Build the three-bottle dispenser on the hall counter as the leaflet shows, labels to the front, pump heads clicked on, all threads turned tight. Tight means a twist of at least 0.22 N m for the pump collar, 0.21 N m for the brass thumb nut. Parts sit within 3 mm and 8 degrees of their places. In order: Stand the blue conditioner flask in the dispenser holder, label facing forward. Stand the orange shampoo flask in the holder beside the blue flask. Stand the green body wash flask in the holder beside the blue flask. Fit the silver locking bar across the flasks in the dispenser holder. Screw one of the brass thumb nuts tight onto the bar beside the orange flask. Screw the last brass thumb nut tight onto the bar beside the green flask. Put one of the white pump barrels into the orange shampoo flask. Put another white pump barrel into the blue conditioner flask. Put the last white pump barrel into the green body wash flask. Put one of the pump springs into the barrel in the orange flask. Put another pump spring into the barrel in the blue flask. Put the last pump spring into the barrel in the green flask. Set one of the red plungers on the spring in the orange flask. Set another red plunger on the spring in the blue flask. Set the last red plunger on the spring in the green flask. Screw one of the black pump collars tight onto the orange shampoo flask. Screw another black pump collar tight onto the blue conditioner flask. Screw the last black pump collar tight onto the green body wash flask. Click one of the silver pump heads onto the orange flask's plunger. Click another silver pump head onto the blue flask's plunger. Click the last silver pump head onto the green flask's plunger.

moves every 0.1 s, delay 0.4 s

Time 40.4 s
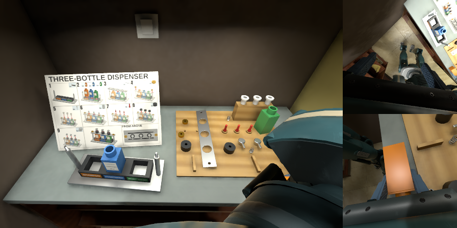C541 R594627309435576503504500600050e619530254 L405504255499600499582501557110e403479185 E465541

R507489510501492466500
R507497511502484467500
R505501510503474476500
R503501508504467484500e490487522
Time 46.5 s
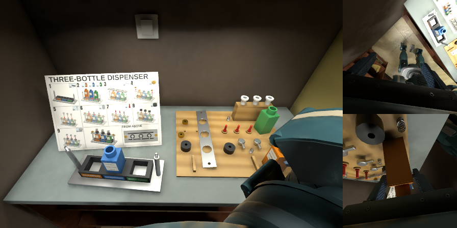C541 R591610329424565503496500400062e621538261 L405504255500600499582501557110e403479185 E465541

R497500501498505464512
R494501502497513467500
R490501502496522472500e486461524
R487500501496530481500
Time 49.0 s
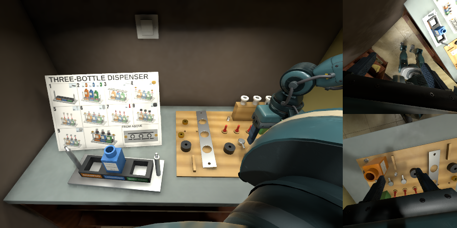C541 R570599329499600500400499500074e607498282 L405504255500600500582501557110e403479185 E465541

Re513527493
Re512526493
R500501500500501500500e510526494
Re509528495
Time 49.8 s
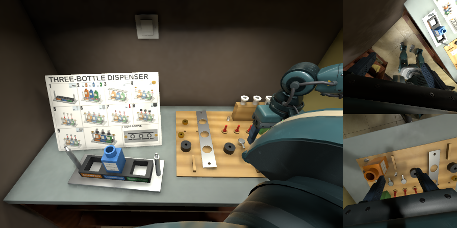C541 R570598330499600500400499500074e618520275 L405504255500600500582501557110e403479185 E465541

Re504527496
Re503528497
Re502522498
R499501500
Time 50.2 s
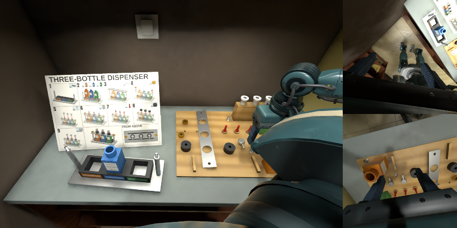C541 R570598330499600500400499501074e620528274 L405504255500600499582501557110e403479185 E465541

hold
R500500500
hold
hold
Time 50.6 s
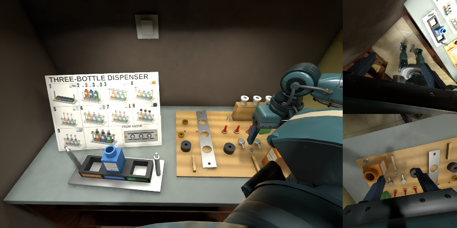C541 R570599330499600500400499500074e621539273 L405505255500600500582501557110e403479185 E465541

R509492499
R521484499500501500500e502503481
R537481498500502500500e501504472
R546486498500502500500e500502469
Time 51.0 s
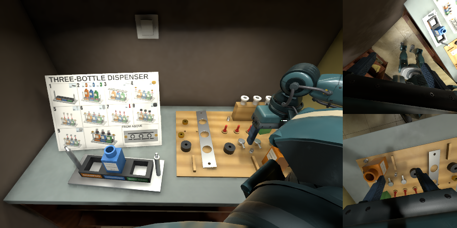C541 R570599330499600500400499500074e621539273 L405505255500600499582501557110e403479185 E465541

R540508498e498501474
R528531498500501500500e499502484 Le499501500
R514540499e499503494
R505538500e500503500
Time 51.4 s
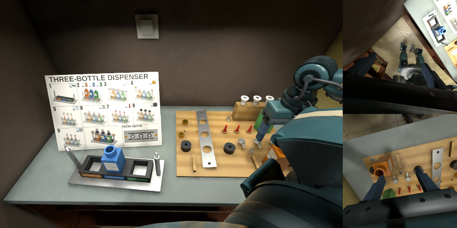C541 R578593329499600500400499502074e621540266 L405504255500600499582501557110e403479185 E465541

R500535500e500504505
R499532500e500504507
R500527500e500504506
R500520500
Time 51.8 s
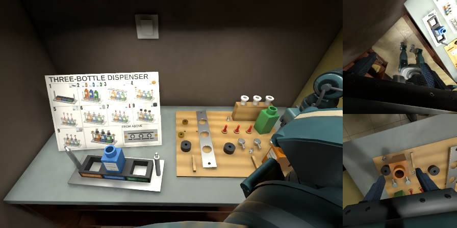C541 R591604329499600500400499503074e621541259 L405505255500600499582501557110e403479185 E465541

R500510500
hold
hold
R500500500500500500471
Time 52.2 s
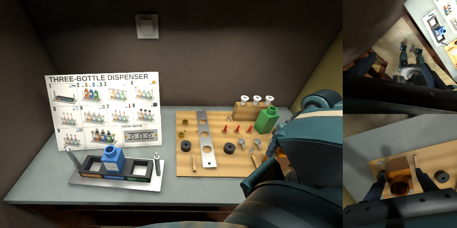C541 R591617329499600500400499503074e621542261 L405504255500600499582501557110e403479186 E465541

hold
hold
hold
hold
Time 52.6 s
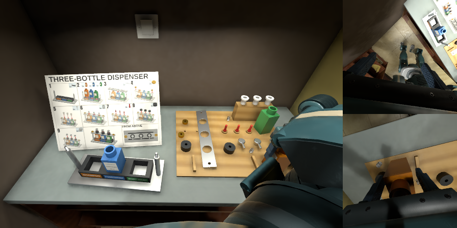C541 R591618329499600500400499503073e621543262 L405504255500600499582501557110e403479186 E465541

hold
hold
hold
R496486501500499500500
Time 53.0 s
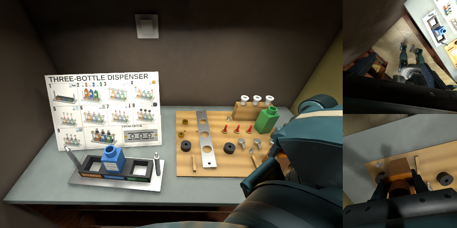C541 R591618329499600500400499503050e621543262 L405504255500600499582501557110e403479186 E465541

R489473503500497500500
R471468507500492500500e501497514
R453472511500487500500e500501532
R442476514500484500500e498502546
R438479515500483500500e493500557
R438480514500483500500e488500561
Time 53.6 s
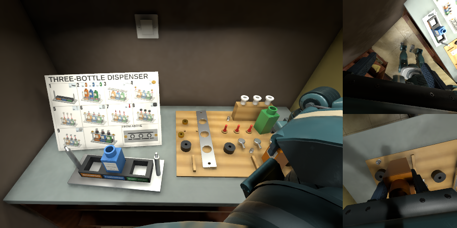C541 R586610330499600500400499498050e621541264 L405504255500600500582501557110e403479186 E465541

R438481512500483501500e482499562
R436480509500483501500
R437481506500483500500
R436480503501483500500
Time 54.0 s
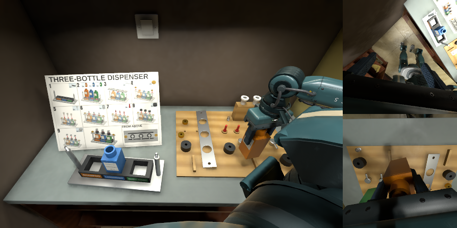C541 R564602335500600500403500478050e620542279 L405504255499600499582501557110e403479185 E465541

R435481500501483501500
R437481497500483501500
R435481494500482501500e446486547
R435483493500482500500
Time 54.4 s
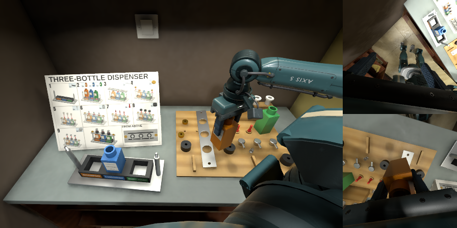C541 R535592338500600500413500451050e606540312 L405504255499600499582501557110e403479186 E465541

R436485493500483500500
R435487492500483500500
R434489492500482501500
R435492491500482501500
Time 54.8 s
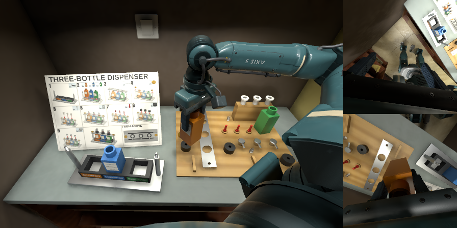C541 R508585336499600501427500431050e584535332 L405504255499600499582501557110e403479185 E465541

R434494492500482501500e434492509
R433496492501482500500e432491503
R434497493501482500500
R435499492501482501500
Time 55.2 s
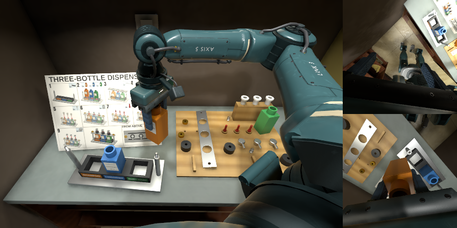C541 R481580332499600500447500415050e557531342 L405504255499600499582501557110e403479186 E465541

R437499493500483501500
R444500494500485501500
R453501495500487501500
R467505497501491501500
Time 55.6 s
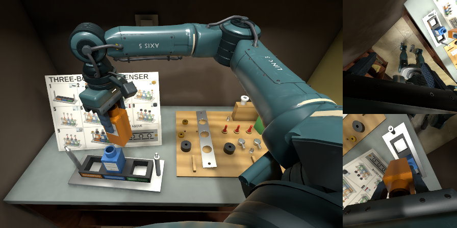C541 R454579328500600500470500405050e529529341 L405505255499600499582501557110e403479185 E465541

R480508499501495500500
R491507501500498500500
hold
hold
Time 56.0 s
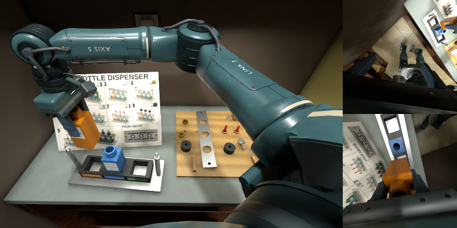C541 R435579326499600500487500401050e513529336 L405505255500600499582501557110e403479185 E465541

hold
hold
R501511499
R501523497
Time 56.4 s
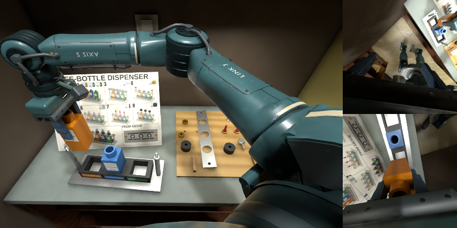C541 R432581326499600500490500400050e507531334 L405505255500600499582501557110e403479185 E465541

R501535497
R500538499
R501538500
R500534500
R500527500
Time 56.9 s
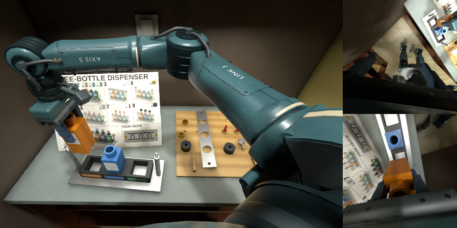C541 R432587325499600500490500400050e507535335 L405505255500600499582501557110e403479185 E465541

R500519500
R500509500
hold
R500500500
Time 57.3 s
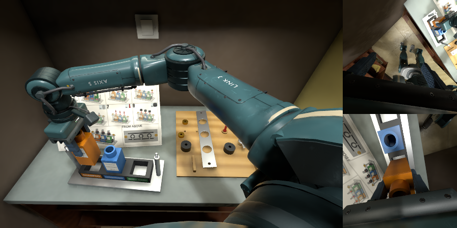C541 R432601325499600500490500401050e507540335 L405505255500600499582501557110e403479185 E465541

hold
hold
R500501501
R499503501
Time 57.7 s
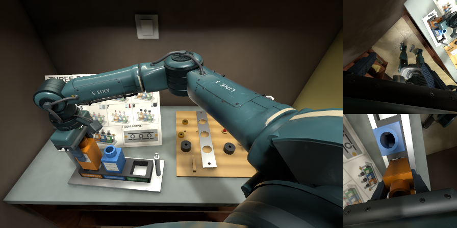C541 R432606325499600500490500401050e507543334 L405505255500600499582501557110e403479185 E465541

R499504501
R499504500
R500503500
R500503500
R500504500
R500505500
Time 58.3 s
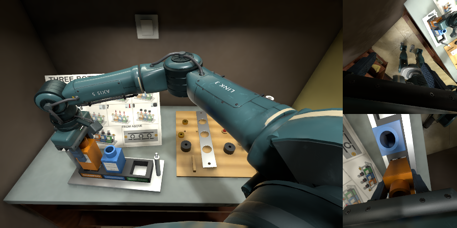C541 R432607325499600500490500401050e507544334 L405505255500600499582501557110e403479185 E465541

R500506500
R500506500
R500506500
R500505500
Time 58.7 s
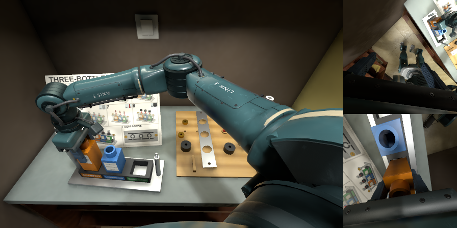C541 R432609325499600500490500401050e507545334 L405505255500600499582501557110e403479185 E465541

R500505500
R500506500
R500506500
R500506500
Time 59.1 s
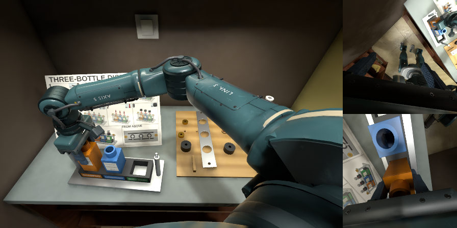C541 R432612325499600500490500401050e506546334 L405505255500600499582501557110e403479185 E465541

R500506500
R501506500500499500500
R500506500
R500506500
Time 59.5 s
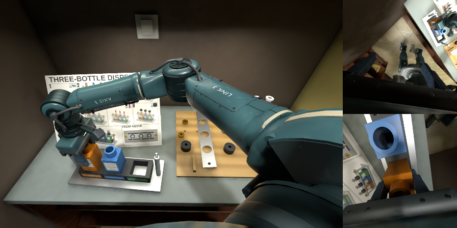C541 R431614325499600500490500401050e506547334 L405505255500600499582501557110e403479185 E465541

R500505500
R500506500
R500500500
hold
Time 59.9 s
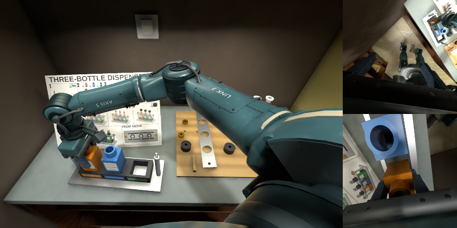C541 R432617325499600500491500400050e506549333 L405505255500600499582501557110e403479185 E465541

hold
hold
hold
hold
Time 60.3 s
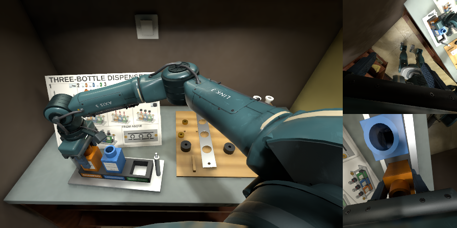C541 R432617325499600500491500400050e506549333 L405505255500600500582501557110e403479185 E465541

R500500500500500500514
hold
hold
hold
hold
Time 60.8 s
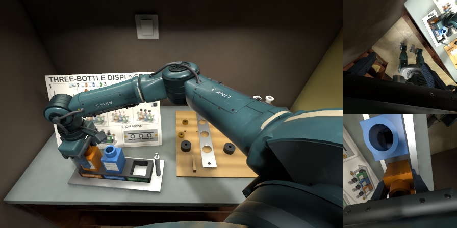C541 R432617325499600500491500400054e506549333 L405505255500600499582501557110e403479185 E465541

hold
R500484500
R501467500
R506449502501502500500
R515445505500504500510
R535458511500508500500
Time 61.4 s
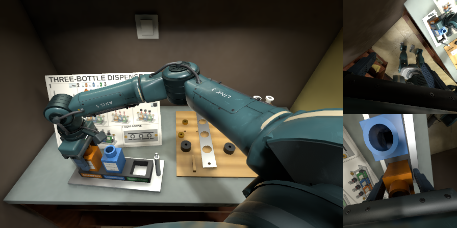C541 R432616325499600500491500400064e506548334 L405505255500600499582501557110e403479185 E465541

R555479516500512500500
R567494519500514500500
R569500520499514500500
R568502520499514499500
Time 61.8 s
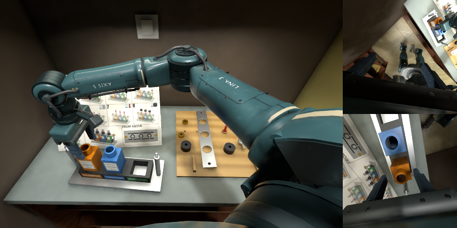C541 R435599326499600501488501401066e510539336 L405505255500600500582501557110e403479186 E465541

R569502520499515499500
R568503519499514499500
R569503520500514499500e569499487
R569503520500514499500
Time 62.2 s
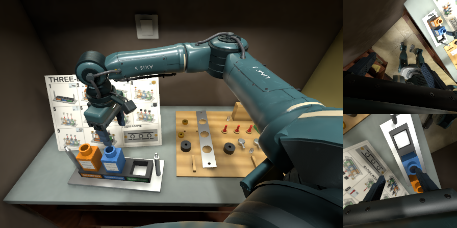C541 R459593333498600501471500404074e535536343 L405504255500600499582501557110e403479185 E465541

R568502519500514500500
R569502519499515500500
R568502520499514499500
R568502520500514499500
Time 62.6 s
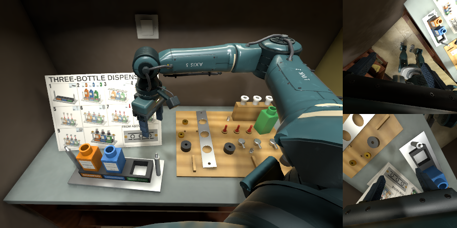C541 R491593343499600501450500414074e570536339 L405504255500600499582501557110e403479186 E465541

R567502519500514499500
R568502520500515499500
R567502520500514500500
R568502520500514500500
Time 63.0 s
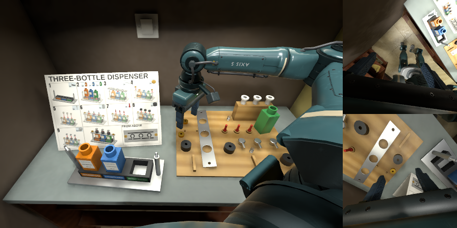C541 R516594350498600500435499424074e589538329 L405504255500600499582501557110e403479186 E465541

R568502519500514499500
R568502520500515499500
R568501520500514499500
R566501520500514500500
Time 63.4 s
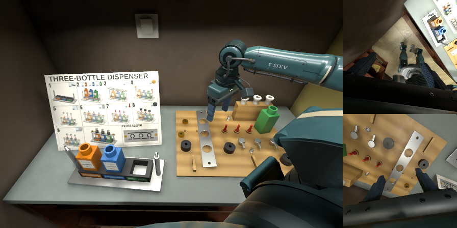C541 R547595360498600500419499441074e608540310 L405504255500600499582501557110e403479186 E465541

R565502519500514500500e505503491 Le500499500
R559502517500512499500
R549502515500510499500
R536504512500508499500
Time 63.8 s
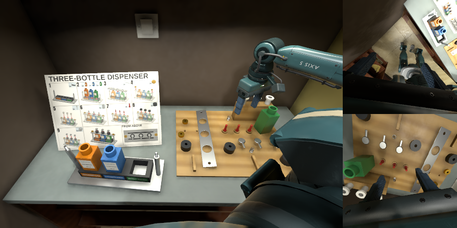C541 R575595368499600500409499459074e613539301 L405504255500600500582501557110e403479186 E465541

R523506508500505499500
R511504504
R503501502501501500500
hold
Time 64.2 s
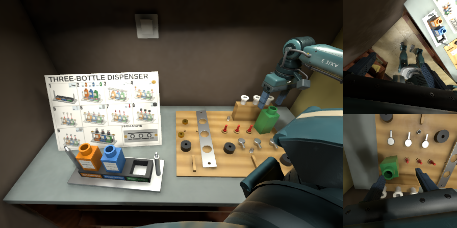C541 R596596374499600500404499473074e613540300 L405504255500600500582501557110e403479186 E465541

R500500500
hold
hold
hold
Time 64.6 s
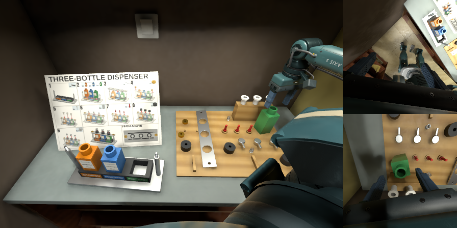C541 R603598376499600500402499478074e613540301 L405504255500600500582501557110e403479186 E465541

R498514500
R497529501
R498538501
R499538501500501500500
R500532500
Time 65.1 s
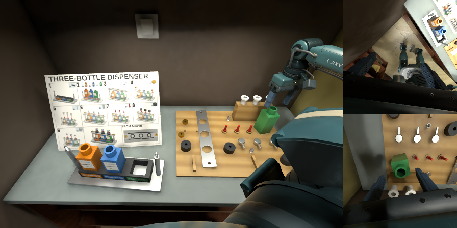C541 R603598376499600501402499478074e613540301 L405504255500600499582501557110e403479186 E465541

R500524500
R500513500
hold
hold
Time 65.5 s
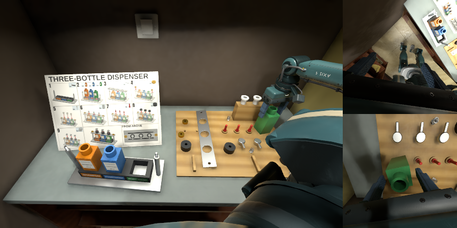C541 R602615377499600500402499479074e611540304 L405504255500600499582501557110e403479186 E465541

R500499500500500500471
hold
R500500500
hold
hold
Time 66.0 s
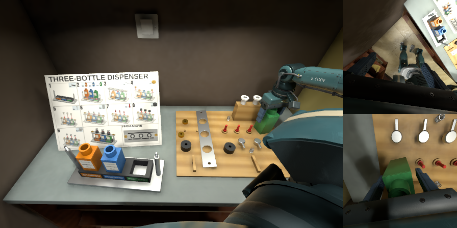C541 R602618377499600501402499479074e611540305 L405504255500600500582501557110e403479186 E465541

hold
hold
hold
R499485499500498500500
